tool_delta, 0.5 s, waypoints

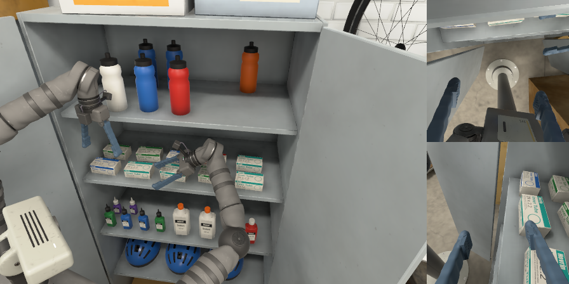R -216 699 840, -86 51 4, -8 -22 97, 92. L -381 524 774, 0 100 0, 92 0 -39, 124. Camera 772, 1 54 84, 100 -1 0

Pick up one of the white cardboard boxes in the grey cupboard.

R497588522492502535500 L500500500500500500500
